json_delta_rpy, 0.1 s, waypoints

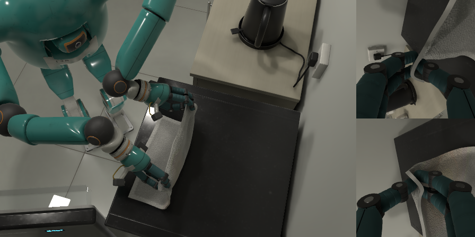R 756 54 1017, 65 40 -64, -52 -38 -76, 0, tips 0 -6 142, 12 6 145, -12 4 144. L 579 226 1025, 37 74 -57, -21 -54 -82, 0, tips 0 7 146, 12 -5 147, -12 -5 147. Camera 1015 -43 1984, -39 21 -90, 48 88 0

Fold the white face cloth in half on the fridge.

{"right": {"position": {"x": 0.0, "y": 0.6, "z": 0.8}, "thumb": {"thumb_x": 0.0, "thumb_y": 22.0, "thumb_z": -13.3}, "index": {"index_x": 0.0, "index_y": -19.2, "index_z": -10.8}, "middle": {"middle_x": 0.0, "middle_y": -18.2, "middle_z": -9.8}}, "left": {"position": {"x": -0.7, "y": -0.4, "z": 0.1}, "rotation": {"roll": 0.1, "pitch": 0.1, "yaw": -0.1}, "grip": 0.01, "thumb": {"thumb_x": 0.0, "thumb_y": -32.5, "thumb_z": -21.5}, "index": {"index_x": 0.0, "index_y": 25.2, "index_z": -15.5}, "middle": {"middle_x": 0.0, "middle_y": 26.2, "middle_z": -15.5}}}
